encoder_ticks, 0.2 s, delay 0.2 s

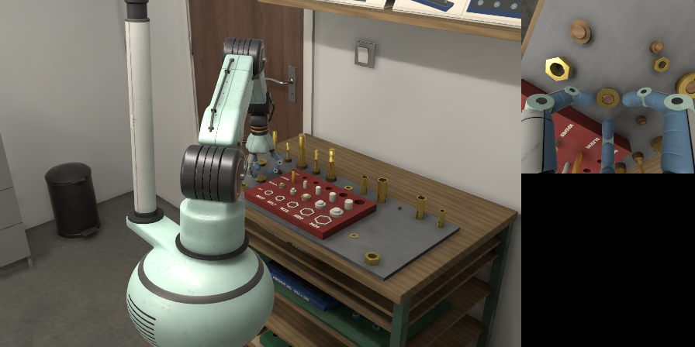R joints -40 54 76 -5 46 33, 457 396 860, 0 0 -100, 98 17 0, 45, tips 0 -31 133, 26 16 133, -26 15 133. Torso joints 310. Base. Camera -627 -891 1681, 58 69 -44, 76 -65 -3
1593,2663,2912,1995,2570,2425,45,0,-31,133,26,16,133,-26,15,133,310,0,0,2048

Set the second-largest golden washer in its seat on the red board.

1593,2670,2913,1996,2559,2423,45,0,-31,134,26,16,133,-27,15,133,310,0,0,2048
